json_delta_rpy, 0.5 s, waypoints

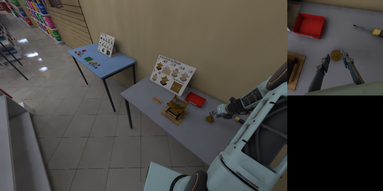R 590 -212 85, 39 3 -92, 8 -100 0, 44. Base. Camera -4 162 750, 66 23 -72, 33 -94 0

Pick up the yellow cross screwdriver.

{"arm": {"position": {"x": -3.0, "y": -0.2, "z": 34.2}, "rotation": {"roll": 0.1, "pitch": 0.2, "yaw": 0.0}}}
